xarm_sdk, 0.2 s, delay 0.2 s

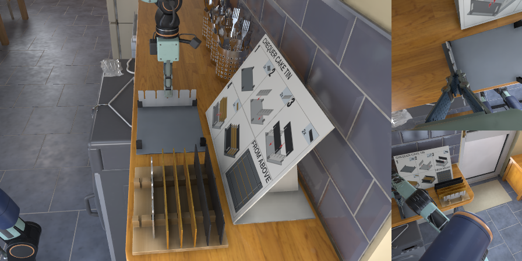R 604 266 63, 1 1 -100, -1 -100 -1, 2. Base. Camera 552 -622 604, 13 78 -62, 99 -13 5
arm.set_servo_cartesian([603.6, 266.0, 62.6, -179.7, -0.5, -0.5])
arm.set_gripper_position(13)
base.move(0.0, 0.0, 0.0)

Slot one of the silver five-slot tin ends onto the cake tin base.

arm.set_servo_cartesian([603.6, 265.9, 59.6, -179.7, -0.6, -0.5])
arm.set_gripper_position(86)
base.move(0.0, -0.2, 0.0)
